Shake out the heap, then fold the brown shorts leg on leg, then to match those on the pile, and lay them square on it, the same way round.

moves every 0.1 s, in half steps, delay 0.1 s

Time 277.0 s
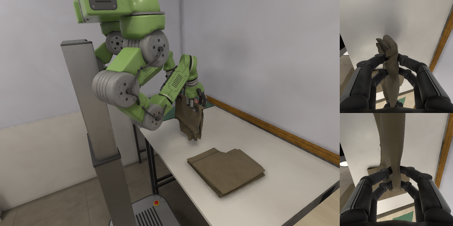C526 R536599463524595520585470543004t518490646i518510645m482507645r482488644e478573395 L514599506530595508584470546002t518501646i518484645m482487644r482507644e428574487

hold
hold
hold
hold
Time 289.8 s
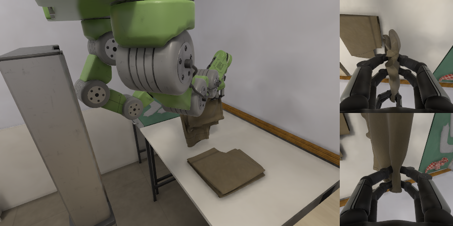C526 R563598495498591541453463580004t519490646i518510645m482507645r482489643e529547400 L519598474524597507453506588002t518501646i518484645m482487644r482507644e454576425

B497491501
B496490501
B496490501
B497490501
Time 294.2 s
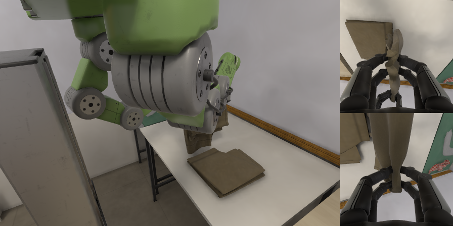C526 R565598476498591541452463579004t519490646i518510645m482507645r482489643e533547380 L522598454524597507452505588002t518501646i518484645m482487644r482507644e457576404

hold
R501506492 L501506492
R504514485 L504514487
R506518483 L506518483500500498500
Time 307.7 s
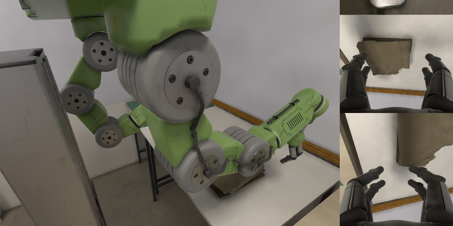C526 R607622394496597526450476583055t518465647i518536646m482535647r482465647e543571338 L522617423524597505457506590123t518569646i518430647m482430647r482570647e440587393

L524504515504516503500t500491500i500511500m500512500r500489500
L524504515504518503500t500494500i500511500m500512500r500488500
L524504517504518503500t500496500i500511500m500512500r500488500
Re502502500 L526506517504518503500t500495500i500511500m500512500r500489500e530492512
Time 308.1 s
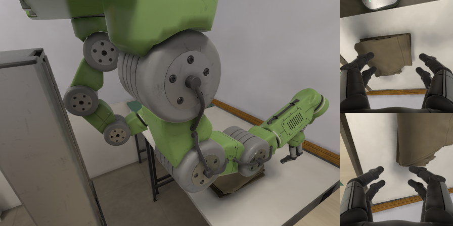C526 R607622394496597526450476583055t518465647i518536646m482535647r482465647e543571338 L527619426522597505470502595096t518557647i518445647m482446647r482554647e447587396

L527506519506520503500t500494500i500511500m500512500r500488500
L529506518506522503500t500492500i500511500m500512500r500488500
L531508520506524503500t500491500i500511500m500512500r500488500
L533510520506524503500t500491500i500512500m500512500r500488500
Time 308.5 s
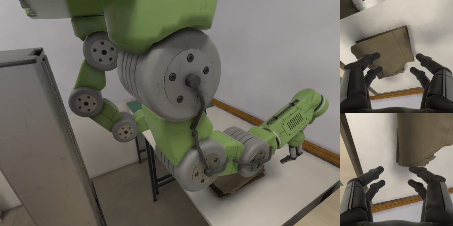C526 R607622394496597526450476583055t518465647i518536646m482535647r482465647e543572338 L534621430519598506485497599075t518549647i518458647m482461647r482540647e454586399

L533510520506524503500t500491500i500512500m500511500r500488500
L533510520506524503500t500491500i500511500m500505500r500495500
L533512520507524505500t500488500i500506500m500505500r500495500
L533512520509526505500t500488500i500504500
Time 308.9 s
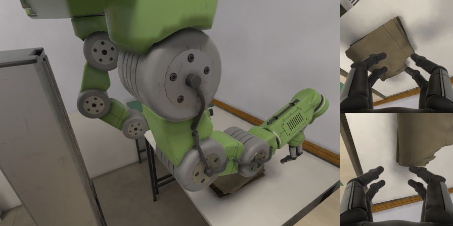C526 R607622394496597526450476583055t518465647i518536646m482535647r482465647e543572338 L542623435517598507504493600050t518537647i518472647m482471647r482529647e462585402

L535512520508526503500t500498500i500506499m500506499r500494499
L535514520506526503500t500491498i500518495m500517495r500482495
L535514520507528505500t500499500i500501500m500501500r500499500
L535514522507528505500t500491498i500506498m500507498r500493498
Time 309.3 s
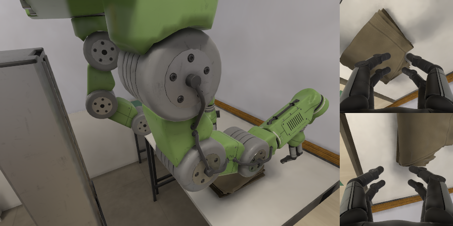C526 R607622394496597526450476583055t518465647i518536646m482535647r482465647e543572338 L550627440515599508525488596027t518527646i518483645m482483644r482518644e470584405

L535516520505526505500t500500501i500490502m500491502r500509502
L535516520505526505500
L533518518503526506500
L533518518503526506500
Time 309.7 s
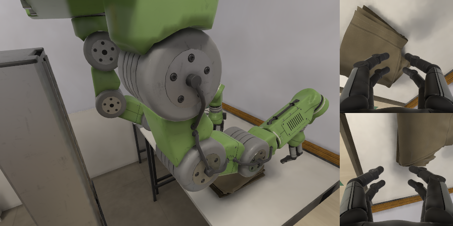C526 R607622394496597526450476583055t518465647i518536646m482535647r482465647e543572338 L557630444511599509543487590032t518525646i518477646m482477646r482523646e479581409

L531518518505526505500i500499500
L530520516505526505500
L530520516503524506500
L530520516503524506500
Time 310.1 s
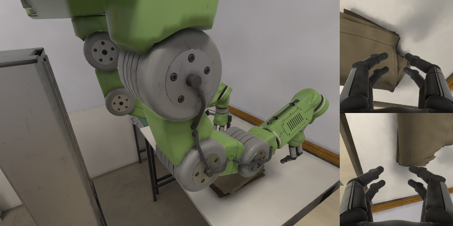C526 R607622394496597526450476583055t518465647i518536646m482535647r482465647e543572338 L565636449507599509562488577036t518526647i518474647m482474646r482526646e488578413

L528520514502524504500
L526520513502522504500
L524520513504520503500
L524518511504520503500
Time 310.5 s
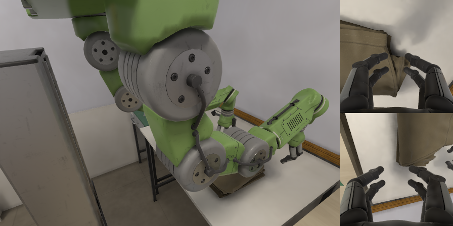C526 R607622394496597526450476583055t518465647i518536646m482535647r482465647e543572338 L572641452504599510575490565036t518526647i518474647m482474646r482526646e496574416

L522518511502520504500
L522516511502518504500
L519516510502516504500
L517516510502516504500
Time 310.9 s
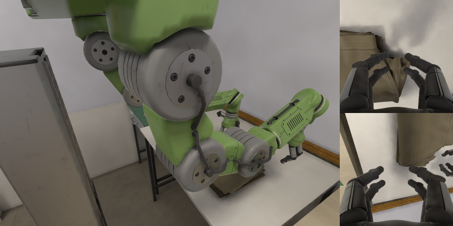C526 R607622394496597526450476583055t518465647i518536646m482535647r482465647e543572338 L577645455502599511584492553036t518526647i518474647m482474646r482526646e504570419

L515514508502514502500
L506506503502508500500
hold
L496498499
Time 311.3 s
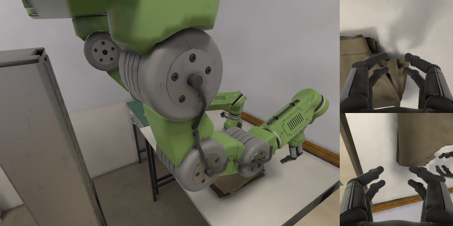C526 R607622394496597526450476583055t518465647i518536646m482535647r482465647e543572338 L580648457501599512589493546036t518526647i518474647m482474646r482526646e510565421

hold
R498496500
Re507498505 L498496498e504500503
Re507504505 Le502510502
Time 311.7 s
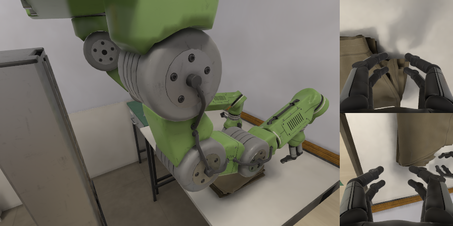C526 R607621394496597526450476583055t518465647i518536646m482535647r482465647e543572338 L580648457501599512588493546036t518526647i518474647m482474646r482526646e510566421

R498498498e507510505 Le500518502
Re507510505 L496496501e502518502
Re507508505 Le502512502
Re507506505 Le504508503
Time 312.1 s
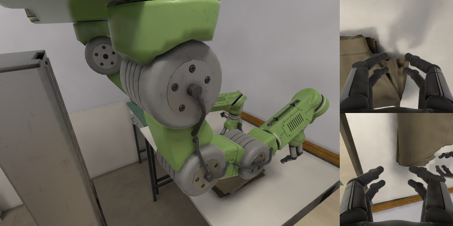C526 R607621394496597526450476583055t518465647i518536646m482535647r482465647e543574338 L580648457501599512588493546036t518526647i518474647m482474646r482526646e509569421

Re507504505 Le504504503
Re507502505 Le506502503
L498498498e502510502
Re507510505 Le502516502
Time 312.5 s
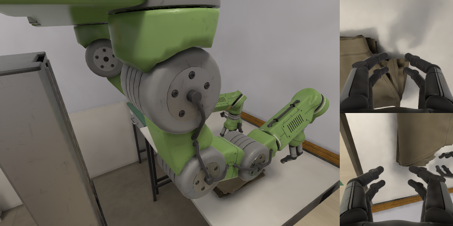C526 R607621394496597526450476583055t518465647i518536646m482535647r482465647e544575339 L580648457501599512588493546036t518526647i518474647m482474646r482526646e508571421

Le502516502
hold
hold
hold
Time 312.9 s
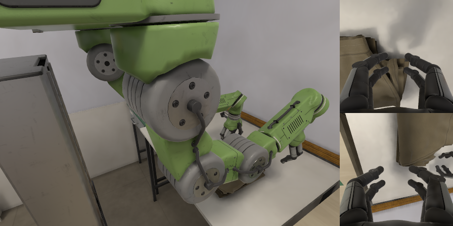C526 R607621394496597526450476583055t518465647i518536646m482535647r482465647e544577339 L580648457501599512588493546036t518526647i518474647m482474646r482526646e508575420

hold
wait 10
L496502499
L494508497
L491514495
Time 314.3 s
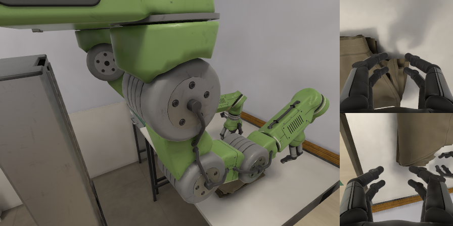C526 R607621394496597526450476583055t518465647i518536646m482535647r482465647e544577339 L580648457501599512588493546036t518526647i518474647m482474646r482526646e508575420

L491518495
L494520497
L494522497
L496522499
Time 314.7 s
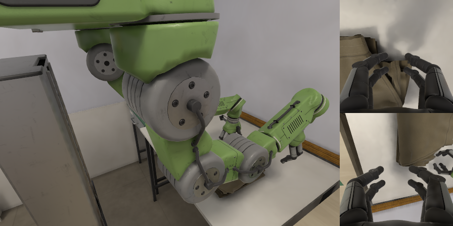C526 R607621394496597526450476583055t518465647i518536646m482535647r482465647e544577339 L579653456501599512588493546036t518526647i518474647m482474646r482526646e507576420

L496524499
L498520498
L498518498
L498514500
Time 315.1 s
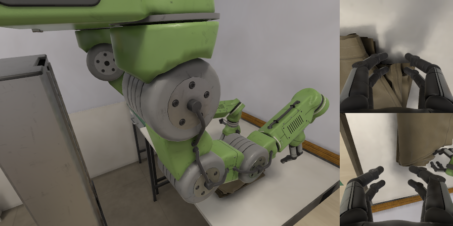C526 R607621394496597526450476583055t518465647i518536646m482535647r482465647e544577339 L579658456501599512588493546036t518526647i518474647m482474646r482526646e508577420

L496510501
L494512499m500500501
Lm500500502
hold
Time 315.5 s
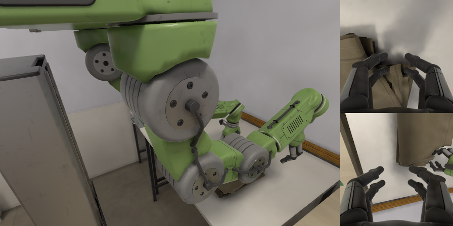C526 R606621394496597526450476583055t518465647i518536646m482535647r482465647e544577339 L579659456501599512588493546036t518526647i518474647m482474645r482526646e509576421

hold
L498506496t500495500i500505500m500502502r500495500
L497504494
L497504494t500495500i500505500m500503501
